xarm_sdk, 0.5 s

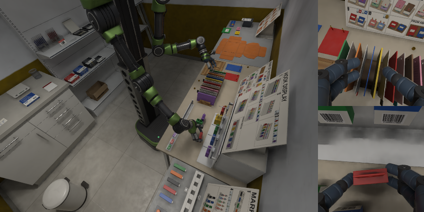R 645 -130 52, 52 20 -83, 36 -93 0, 47, tips 0 -33 145, 12 31 147, -12 31 147. L 430 399 215, 60 22 -77, 34 -94 0, 36, tips 0 27 145, 12 -26 147, -12 -26 147. Base. Camera 825 -608 996, -49 41 -77, 74 66 -12
right.set_servo_cartesian([645.5, -130.0, 52.3, 180.0, -34.1, 21.2])
right.set_gripper_position(317)
right.move_thumb(0.0, -32.7, 145.3)
right.move_index(11.5, 31.3, 146.9)
right.move_middle(-11.5, 31.4, 146.9)
left.set_servo_cartesian([429.7, 399.3, 215.3, -179.9, -40.0, 19.6])
left.set_gripper_position(240)
left.move_thumb(0.0, 27.1, 145.3)
left.move_index(11.5, -25.7, 146.6)
left.move_middle(-11.5, -25.7, 146.9)
base.move(0.0, 0.0, 0.0)

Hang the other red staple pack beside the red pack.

right.set_servo_cartesian([644.7, -127.4, 82.3, 180.0, -34.1, 21.2])
right.set_gripper_position(201)
right.move_thumb(0.0, -15.4, 141.3)
right.move_index(11.5, 18.4, 144.0)
right.move_middle(-11.5, 18.6, 144.0)
left.set_servo_cartesian([429.6, 399.4, 215.4, -179.9, -40.0, 19.6])
left.set_gripper_position(243)
left.move_thumb(0.0, 27.4, 145.3)
left.move_index(11.5, -25.8, 146.5)
left.move_middle(-11.5, -25.6, 147.0)
base.move(0.1, -0.1, 0.0)
